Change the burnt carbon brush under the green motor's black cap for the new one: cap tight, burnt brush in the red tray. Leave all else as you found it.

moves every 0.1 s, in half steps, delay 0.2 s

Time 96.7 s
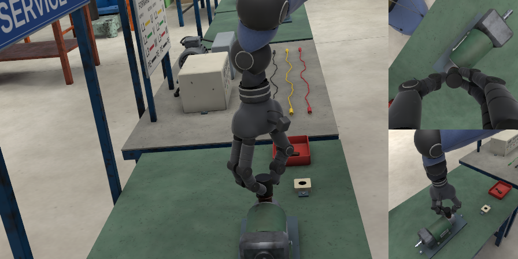C521 R518631495500600500410500456024t500476676i515521677m485524678e583529579

R500496496502576501500e497504496
R500496496502558501500e495512497
R502496497500532500500
R501496498500510500500
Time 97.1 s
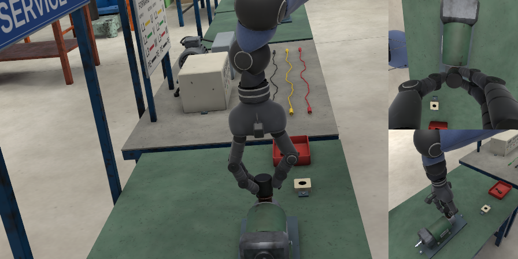C521 R518631494500600500402500518024t500476676i515521677m485524678e582531579

hold
hold
R502496497t500512496i500491498m500489497
R502496497500498500500t500499500i500499500m500499500e501496498
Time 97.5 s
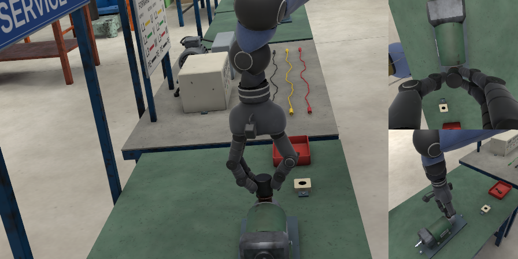C521 R517631494500600500405500532024t500476676i515521677m485524678e582533580

R502496497500494500500t500498500i500501500m500501500e503486495
R502498497500488500500t500498500i500502500m500503500e503486495
R504496497500472500500t500497500i500503500m500503500
R503496499500452500500t500495500i500507500m500505500
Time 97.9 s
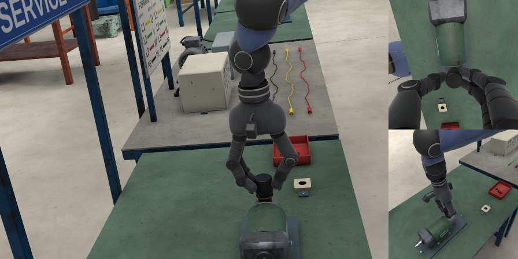C521 R517631494500600500404500529029t500474676i515523678m485526678e582531579

R502498501500430500500t500495500m500505500
R502498501498414499500m500503500
R503498499498408499500
R502498501500406500500i500501500
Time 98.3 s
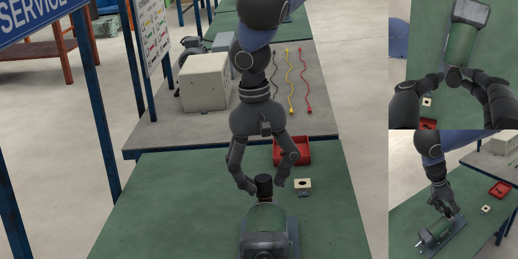C521 R518631495500600500401500486039t500469676i515529678m485531678e583528579

R500496500499406502500e506476490
R501496498500404500500
R501498498500402500500
R500498500500402500500e507474488
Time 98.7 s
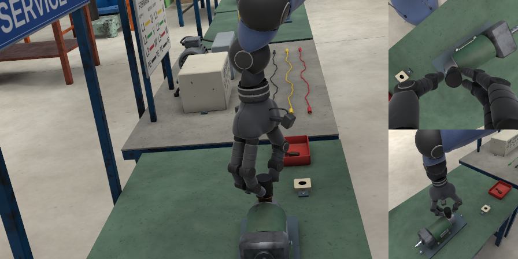C521 R517631495500600500436500424041t500468676i515531678m485532678e585523578

R500498500500404500500
R499496497498404499500e509472484
R499498497498402499500
R498496499499402502500
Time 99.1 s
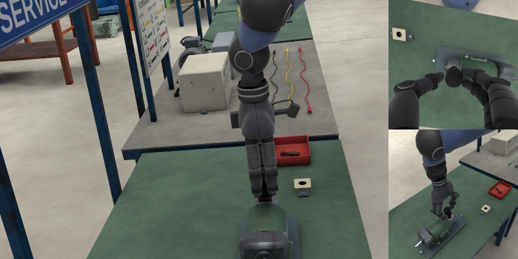C521 R517631495500600500505500400041t500468676i515531678m485532678e586517575

R499496497499402502500e510470478
R499496497500402500500
R500496496500402500500
R500496496500402500500e510470474
